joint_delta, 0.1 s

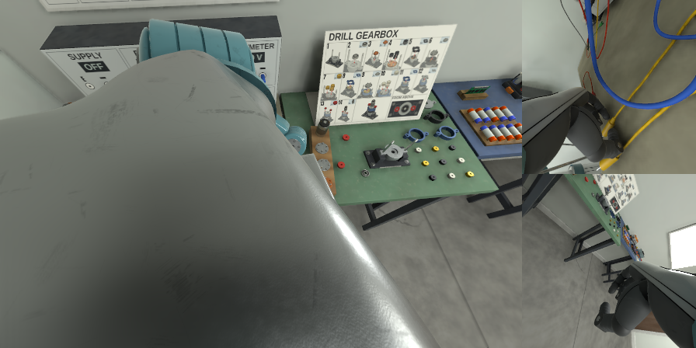R joints -8 30 25 130 52 -83 -51, 376 -371 163, 30 -26 -92, 66 75 0, 11, tips 18 28 106, 17 66 108, 6 43 74. L joints -12 60 -30 119 72 -97 -164, 101 304 -1, -10 -36 -93, 97 -26 0, 12, tips 17 -28 107, 18 -65 108, 6 -44 74. Torso joints 406. Base. Head 75 63. Camera 55 61 602, 12 44 -89, 96 -27 0

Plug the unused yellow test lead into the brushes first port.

R501500500501500499501501t500500500i500500499m500500500 L513503480494502510501499t500499500i500500500m500500500 B500500500
